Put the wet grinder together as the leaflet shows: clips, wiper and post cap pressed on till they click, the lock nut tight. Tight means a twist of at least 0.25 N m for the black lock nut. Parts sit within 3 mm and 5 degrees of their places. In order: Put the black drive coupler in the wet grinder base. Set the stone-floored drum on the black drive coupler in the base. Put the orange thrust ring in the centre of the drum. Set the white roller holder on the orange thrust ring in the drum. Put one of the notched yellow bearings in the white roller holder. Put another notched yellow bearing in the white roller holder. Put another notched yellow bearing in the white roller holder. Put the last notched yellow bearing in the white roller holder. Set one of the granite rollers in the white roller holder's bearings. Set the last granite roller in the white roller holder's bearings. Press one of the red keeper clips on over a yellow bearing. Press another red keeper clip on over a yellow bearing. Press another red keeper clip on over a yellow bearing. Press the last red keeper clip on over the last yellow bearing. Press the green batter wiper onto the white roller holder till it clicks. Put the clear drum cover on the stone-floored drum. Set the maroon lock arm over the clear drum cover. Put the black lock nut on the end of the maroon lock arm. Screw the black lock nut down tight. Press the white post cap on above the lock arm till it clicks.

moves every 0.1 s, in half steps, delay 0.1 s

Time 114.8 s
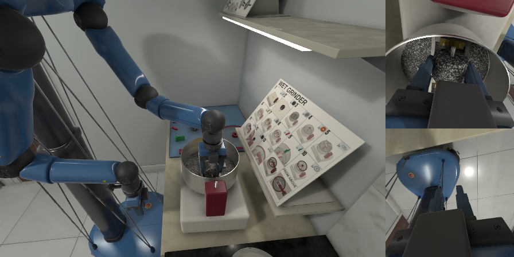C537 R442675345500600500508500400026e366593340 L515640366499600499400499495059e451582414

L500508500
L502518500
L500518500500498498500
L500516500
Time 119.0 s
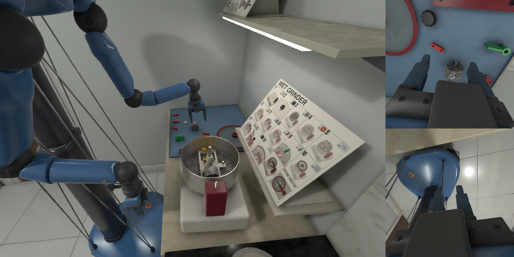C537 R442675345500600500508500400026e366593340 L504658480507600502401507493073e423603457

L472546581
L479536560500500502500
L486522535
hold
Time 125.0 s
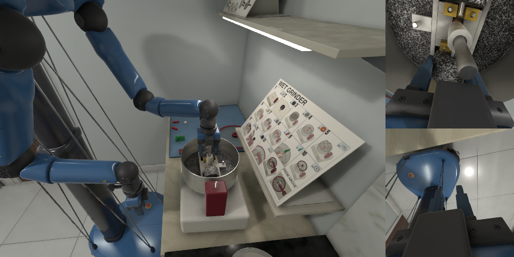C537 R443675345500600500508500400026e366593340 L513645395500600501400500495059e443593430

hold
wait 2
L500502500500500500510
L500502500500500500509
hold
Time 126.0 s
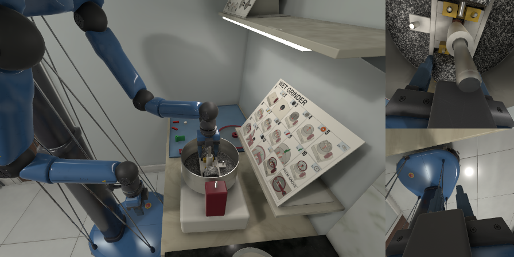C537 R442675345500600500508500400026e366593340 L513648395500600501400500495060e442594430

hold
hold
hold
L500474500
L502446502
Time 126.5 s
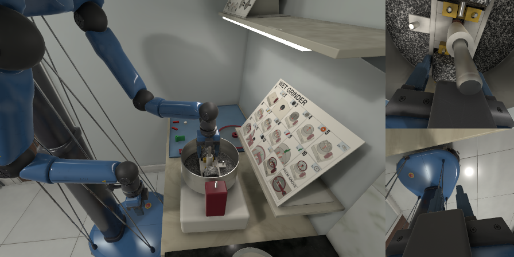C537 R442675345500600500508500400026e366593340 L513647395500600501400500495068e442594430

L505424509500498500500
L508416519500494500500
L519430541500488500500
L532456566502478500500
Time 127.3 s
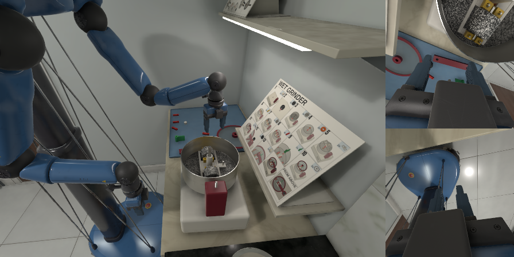C537 R442675345500600500508500400026e366593340 L523628419499600502407500463068e449591437

L512538616504434502500
L502542617504430502500
L494544616504426502500
L489546613504424504500
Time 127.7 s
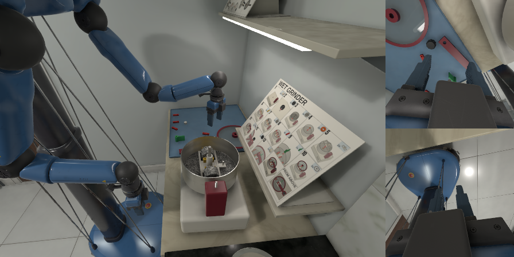C537 R442675345500600500508500400026e366593340 L525636446496600503439500421068e450592447

L481546612503422504500
L471544611502420502500
L461542606502418504500
L455542603502416504500
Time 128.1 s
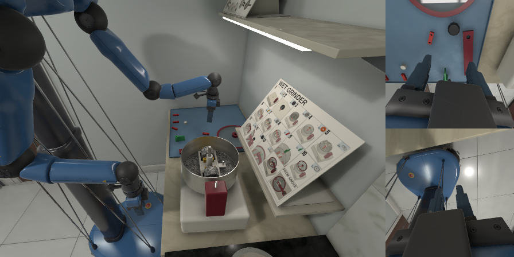C537 R442675345500600500508500400026e366593340 L521646468492600500488499401068e447593457

L448544601500416504500
L442544596500418504500
L435544591500420504500
L427544586498420504500
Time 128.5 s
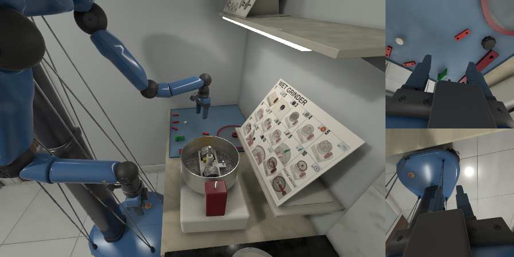C537 R442675345500600500508500400026e366593340 L508657493490599493557500418068e441595466

L420544579498422502500
L413546572498426502500
L410544566498432502500
L404544559498438502500
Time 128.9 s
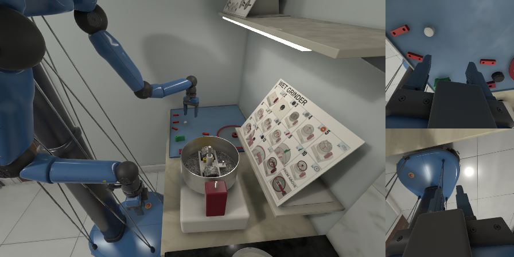C537 R442675346500600500508500400026e366593340 L490667511495599485594499465068e431598471

L404542547498448502500
L407538537500458500500
L424530527500470500500
L444522515500480500500
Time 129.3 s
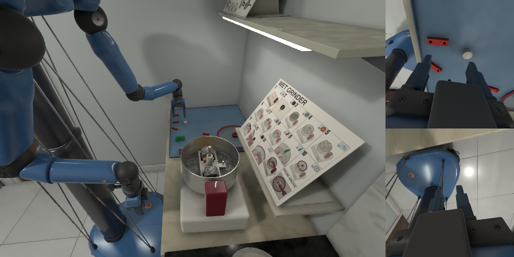C537 R442675346500600500508500400026e366593340 L469676521501598482600499502068e420601471

L471512507
hold
hold
L500500500500500502500
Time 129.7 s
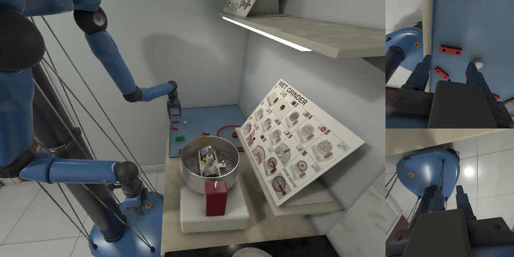C537 R442675345500600500508500400026e366593340 L463678522502598483600499508068e416602469

hold
L500510500500500500488
L500532498
L502544498500502502500
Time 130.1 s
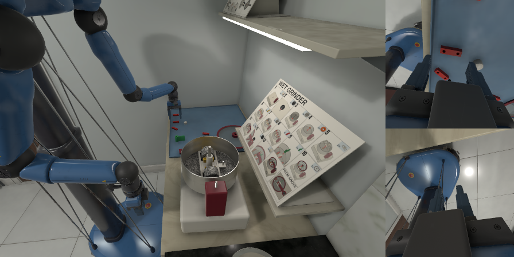C537 R442675345500600500508500400026e366593340 L463680522502598483600500509068e416602470

L502542498
L502528500502500500500
L500512500
hold
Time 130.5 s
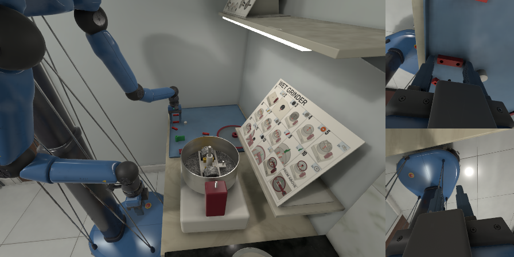C537 R442675346500600500508500400026e366593340 L464688522501598483600501508056e419601472

hold
hold
hold
L500500500500500500460
L500500500500500500460
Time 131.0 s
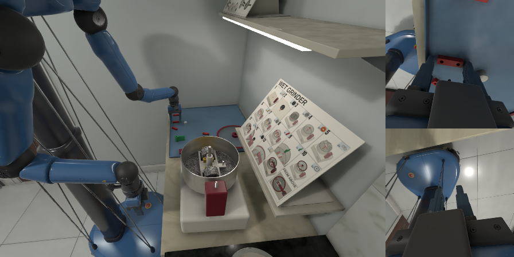C537 R442675345500600500508500400026e366593340 L463688522501599483600501508056e419601472

L500500500500500500460
hold
L500498500500500500460
L500498500500500500490
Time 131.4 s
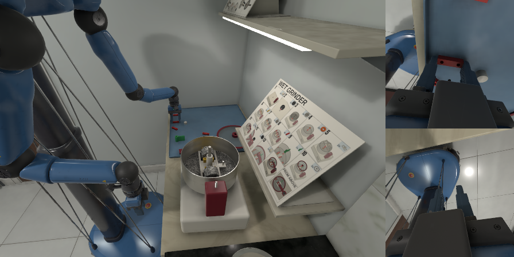C537 R442675345500600500508500400026e366593340 L463688522501599483600501508046e419601472

L500496500500500500490
L502476496500502500490
L507452491500504500500
L523434475504512497500
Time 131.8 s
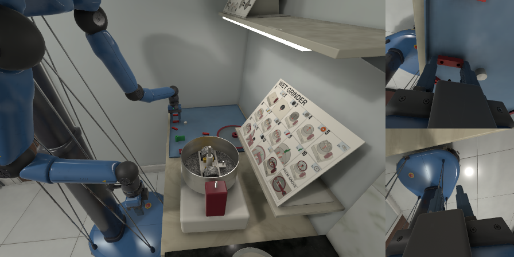C537 R442675346500600500508500400026e366593340 L464686521501599483600501507046e418602471

L541424457509522489500
L556430434521536478500
L566440419530550467500
L569444412532560468500
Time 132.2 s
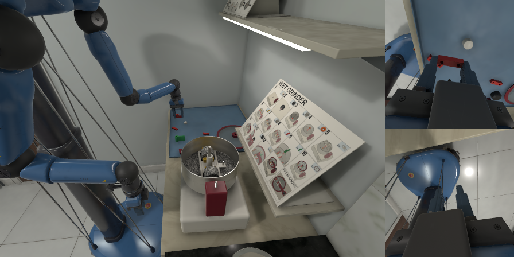C537 R442675346500600500508500400026e366593340 L472671512507599492599492490046e412604460

L569444410531568474500
L567444409524576485500
L563446407518580498500
L559448406517580506500
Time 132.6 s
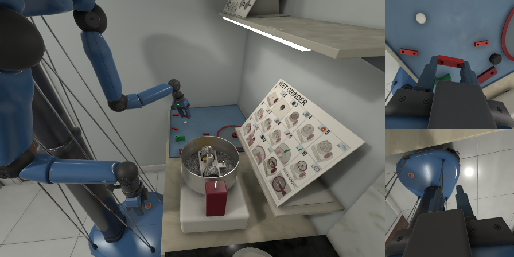C537 R442675345500600500508500400026e366593339 L487658492525597505578483440046e403605451

L555448406519582506500
L552448403521582507500
L548448401522582505500
L544446399520582502500
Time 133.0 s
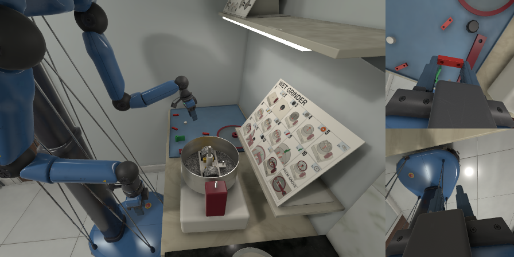C537 R443675346500600500508500400026e366593340 L498648475524597505536496407046e408605452

L543444396520580502500
L539446394520578502500
L535446391520574500500
L531446391518570498500
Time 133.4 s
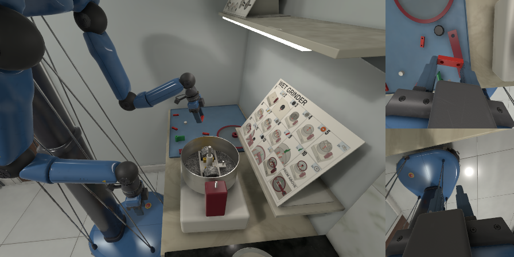C537 R442675345500600500508500400026e366593340 L508635449526596506468515407046e418604450

L527446390516568498500
L521446388514562498500
L518448385513558495500
L512452385509554495500
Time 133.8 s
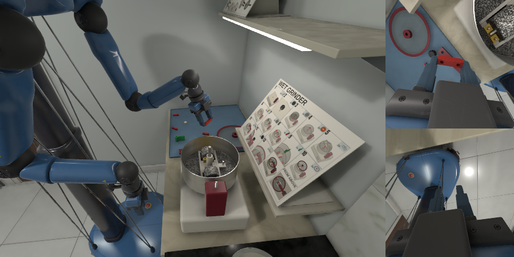C537 R442675345500600500508500400026e366593340 L515622424530595505426527438046e428601442

L506456384508548497500
L502460383506542499500
L498470385504538498500
L494496397502530498500
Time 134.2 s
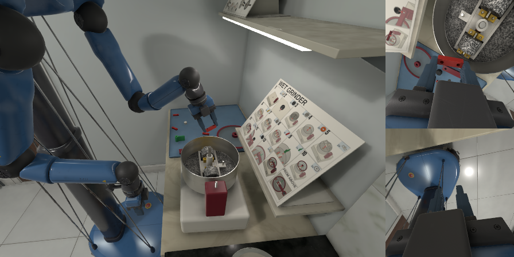C537 R442675345500600500508500400026e366593340 L516612398534594500410532472046e436597432

L492526414500522500500
L493558439502514504500
L497578461507508511500
L498574482517502526500
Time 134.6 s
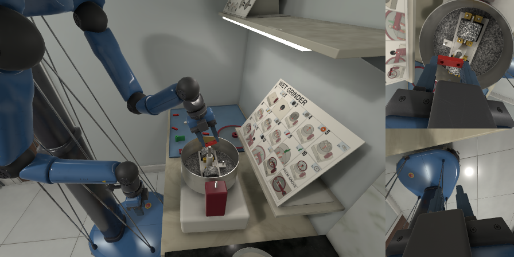C537 R442675345500600500508500400026e366593340 L515615379533594496406532489046e437594424

L499560494525500541500
L500548496526500539500
L500546498519500528500
L498532500510500515500
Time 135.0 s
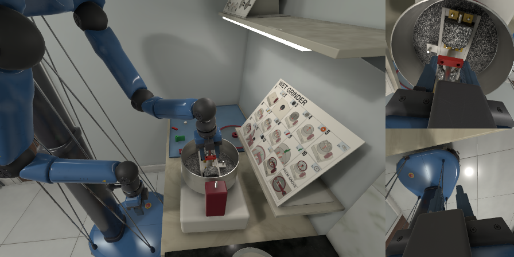C537 R442675346500600500508500400026e366593340 L514632375508599512400508495046e447586416

L498512502503500506500
hold
L500498504
hold
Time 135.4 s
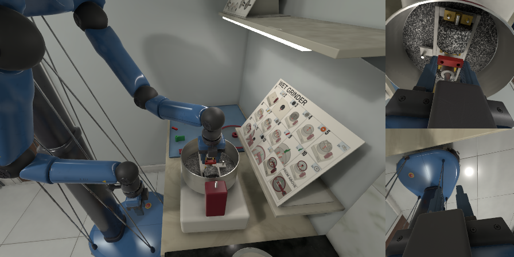C537 R442675345500600500508500400026e366593340 L514636375500599517400501495046e451582414

hold
hold
hold
L500500500
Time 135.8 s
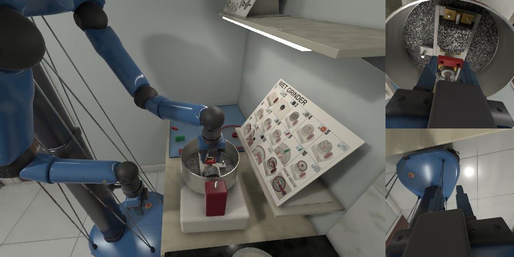C537 R442675345500600500508500400026e366593340 L514636375500599517400501495046e451582414

hold
hold
L500510500
L500520500502498500500
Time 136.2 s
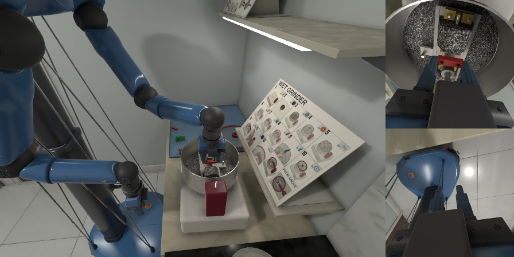C537 R442675345500600500508500400026e366593340 L514636375500599517400501495046e451582414

L500520500
L500514498
L500518500
L500520500
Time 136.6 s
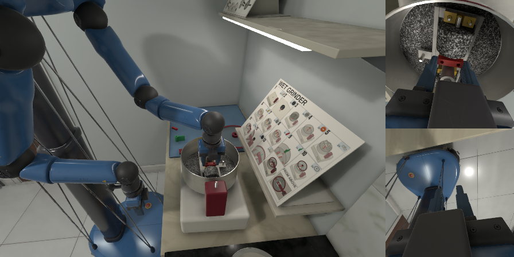C537 R442675345500600500508500400026e366593340 L514640375500598518400501494046e451581413

L500514500
L500504500
hold
hold
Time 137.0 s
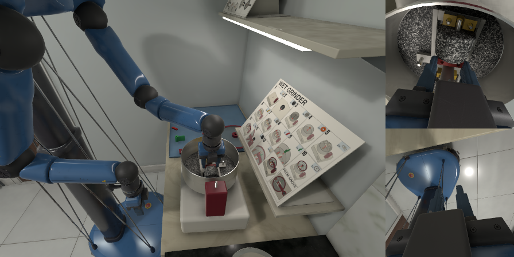C537 R442675345500600500508500400026e366593340 L515643375500598518400501494046e451581413

L500510502
L500516502
L500520502
L500524502
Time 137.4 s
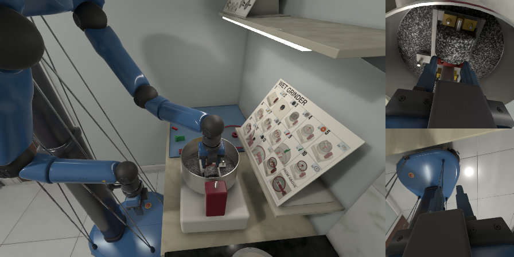C537 R442675346500600500508500400026e366593340 L514643375500598518400501494046e452581413

hold
L500522502
L500514502
L500504502
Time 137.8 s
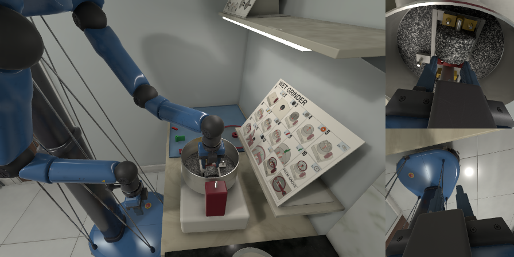C537 R442675346500600500508500400026e366593340 L515643375500598518400501494046e452581413

L500502502
hold
hold
L500504500498500500510
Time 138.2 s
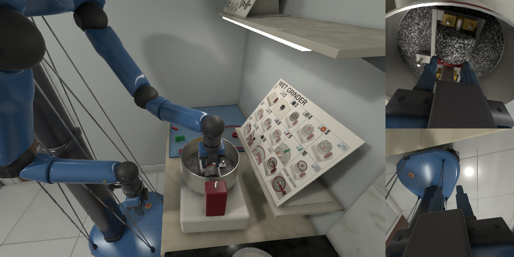C537 R442675345500600500508500400026e366593340 L515643375500598518400501494046e451581413

L500504500498500500506
hold
hold
hold
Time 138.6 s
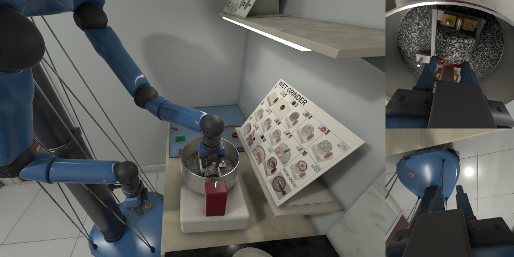C537 R442675346500600500508500400026e366593340 L515644375500599517400501494054e451581413

hold
hold
hold
hold
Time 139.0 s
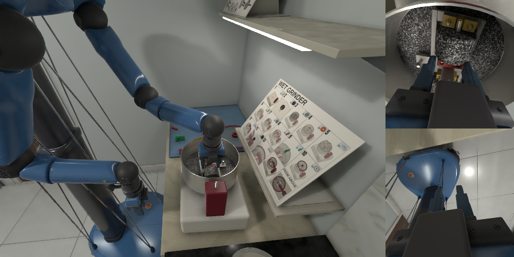C537 R442675345500600500508500400026e366593340 L515644375500599517400501494052e451582414

L500474504
L501446508
L501430526
L501428546498498496500
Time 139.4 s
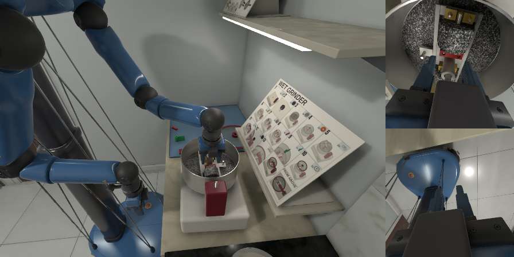C537 R442675345500600500508500400026e366593340 L515636377500599517400501494052e451582414

L502444569492494485500
L500466587487492476500
L494482598487492474500
L490490602489492477500
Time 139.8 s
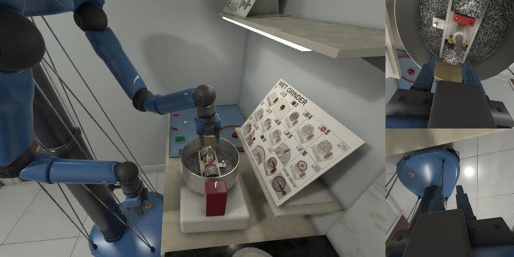C537 R442675345500600500508500400026e366593340 L515625393512599510402514489052e444591425

L488498603494488485500
L485506607498486496500
L482518605500484500500
L478532600500484500500
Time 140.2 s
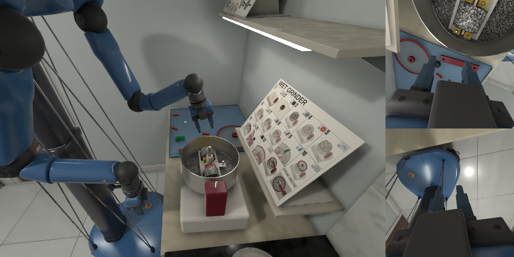C537 R442675346500600500508500400026e366593340 L512625417521598507405522479052e433599438

L475544596500484498500
L471548593498482498500
L467550591498482498500
L465552589498480498500
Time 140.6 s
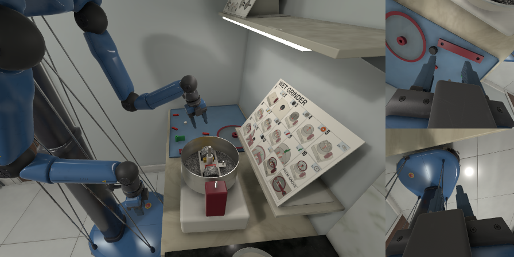C537 R442675345500600500508500400026e366593340 L506635438521598508408522466052e421603447

L464554586498480500500
L460552586498480500500
L456552583498478498500
L454552581498476498500
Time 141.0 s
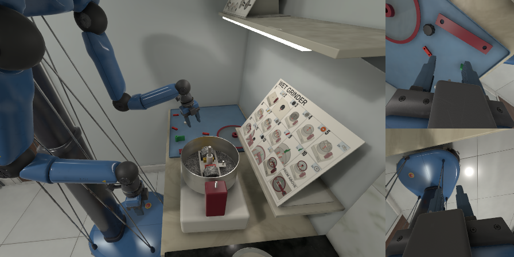C537 R442675345500600500508500400026e366593340 L497647457520598509415522452052e409605451

L450552581498476500500
L448552580498476502500
L446554578497476510500
L442554578492478517500
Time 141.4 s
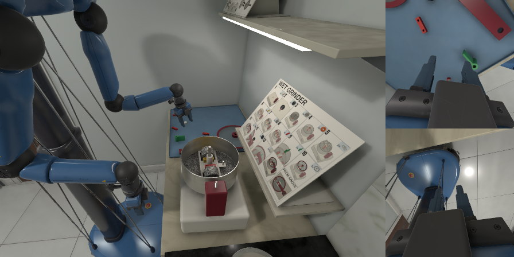C537 R442675345500600500508500400026e366593340 L486659475517598509425519437052e399605450

L442552578489478521500
L441552574489478521500
L439550571490482515500
L442548568493484507500
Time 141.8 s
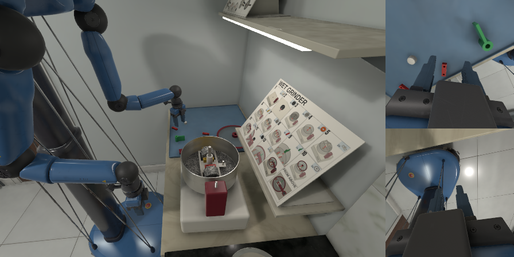C537 R442675345500600500508500400026e366593340 L472671492502600502435503424052e402605450

L449540554498488504500
L461528540500494502500
L479514522502498500500
L495504507
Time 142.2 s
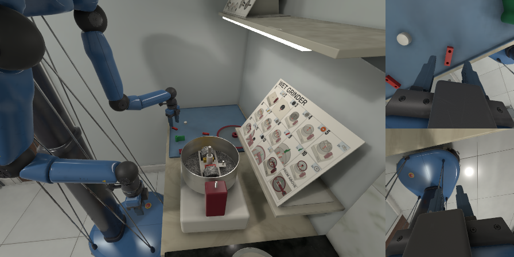C537 R442675346500600500508500400026e366593340 L462679503500600499441500419052e403605451

hold
hold
L500522500500498500471
L500544500
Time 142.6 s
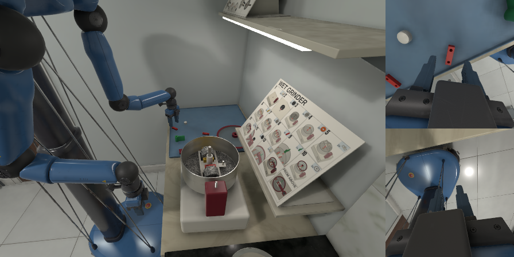C537 R442675345500600500508500400026e366593340 L462680503500600500441500419052e403605451

L500544500
L502534500
L502520500
L500506500
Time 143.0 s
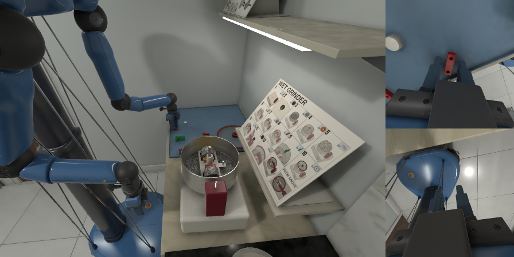C537 R442675346500600500508500400026e366593340 L462689503500600500442500419026e405605453

hold
hold
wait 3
L500500500500500502478
hold
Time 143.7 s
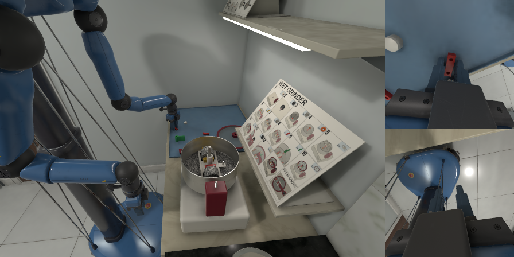C537 R442675345500600500508500400026e366593340 L462689503500600500442500419023e405605453

hold
hold
hold
hold
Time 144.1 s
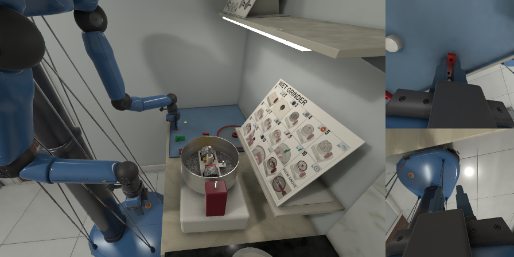C537 R442675345500600500508500400026e366593340 L462689503499600500442500419013e406605453

L500496500
L503484504
L509478511
L510496513500500498500
L509518511
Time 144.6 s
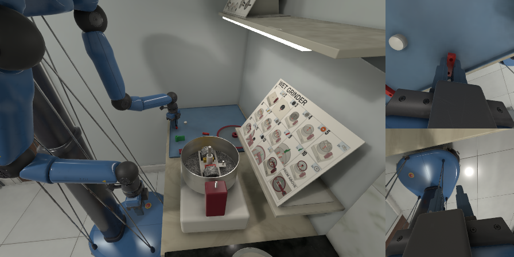C537 R442675345500600500508500400026e366593340 L463686505499600500442500419013e406605454

L505518507
hold
hold
hold
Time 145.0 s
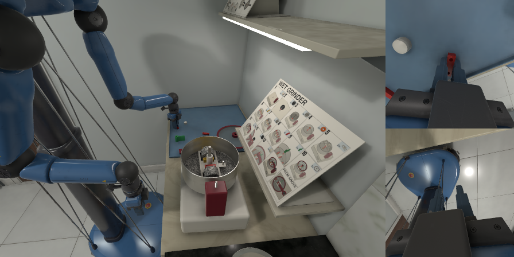C537 R442675346500600500508500400026e366593340 L464689506500600500442500419013e408605455

hold
hold
L498500502
hold
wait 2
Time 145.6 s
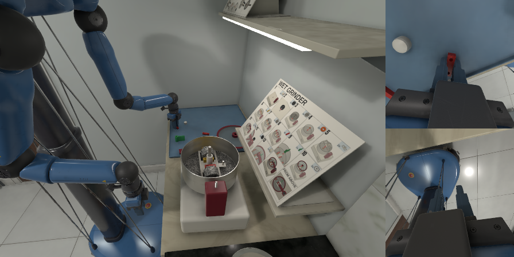C537 R442675345500600500508500400026e366593340 L464689506500600500442500419013e408605455

L500498500500500500510
L500498500500500500509
hold
hold
hold
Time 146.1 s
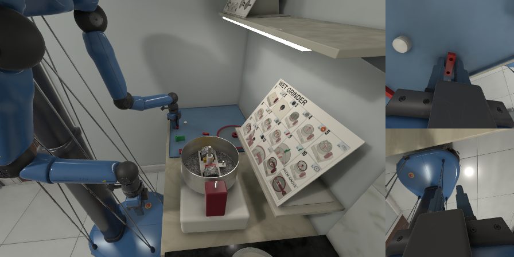C537 R442675345500600500508500400026e366593340 L464689506500600500442500419022e408605455

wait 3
L500480500500490500534
L500462500498478498500
L502464498497462496500
L502474498497446494500
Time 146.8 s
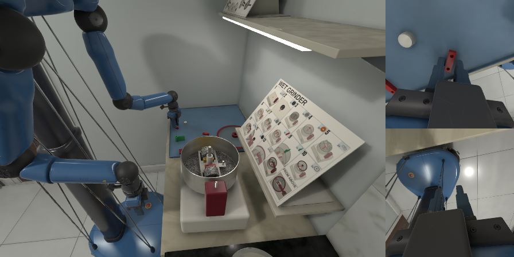C537 R442675346500600500508500400026e366593340 L464685506501600500449500414022e407605454

L502482500497436492500
L504488502497430490500
L504492502499426490500
L502494502501424490500
